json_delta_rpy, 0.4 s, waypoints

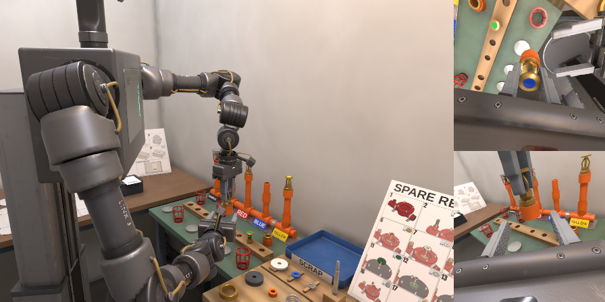R 379 139 185, 31 95 0, 95 -31 0, 66. L 398 196 236, 0 0 -100, -69 -72 0, 28. Base. Camera 268 -837 668, 12 96 -25, 99 -12 1

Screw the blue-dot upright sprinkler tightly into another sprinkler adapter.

{"right": {"position": {"x": 17.5, "y": 52.5, "z": 0.3}, "rotation": {"roll": -0.2, "pitch": 0.4, "yaw": 0.5}}, "left": {"position": {"x": -0.4, "y": -0.3, "z": 0.5}, "rotation": {"roll": 0.0, "pitch": 0.0, "yaw": 25.8}, "grip": 0.01}}
